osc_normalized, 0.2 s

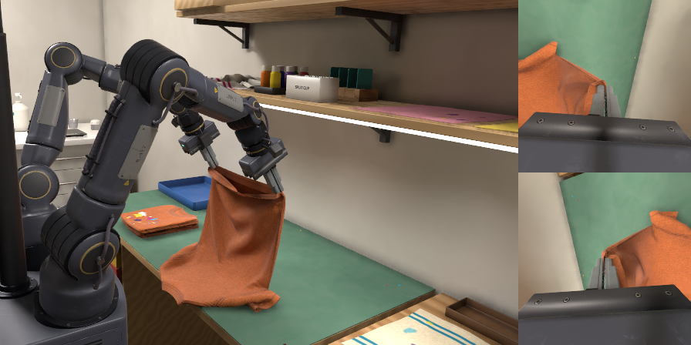R 557 -160 292, 50 0 -87, -87 0 -50, 2. L 556 154 292, 50 0 -86, 86 0 50, 2. Base. Camera -160 -1041 615, 58 78 -24, 81 -59 4

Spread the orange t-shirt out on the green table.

[-0.050, 0.001, 0.000, 0.000, 0.000, 0.000, 1.00, -0.050, 0.001, -0.002, 0.000, 0.000, 0.000, 1.00, 0.043, 0.000, 0.000]
